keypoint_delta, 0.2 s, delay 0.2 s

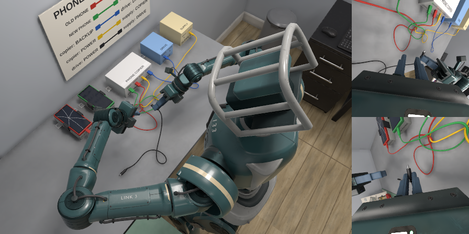R -25 1002 652, -66 68 -32, 43 69 58, 10. L -107 968 582, 35 78 52, 47 -62 63, 23. Base. Camera 1122, 5 85 52, 100 -5 0

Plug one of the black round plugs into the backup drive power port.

R522493580522536529516517521 L471484426460537475454520466 B500500500
